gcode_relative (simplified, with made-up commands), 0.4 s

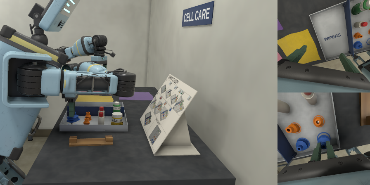R 249 7 73, 0 -1 -100, -37 -93 1, 18. L 469 268 207, 0 -1 -100, -77 -64 1, 110. Base. Camera -8 -1172 462, 45 86 -22, 89 -45 5

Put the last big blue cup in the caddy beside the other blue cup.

T1 G91 G1 X0.0 Y-0.1 Z-9.4 A0.0 B0.0 C0.0 S17.3
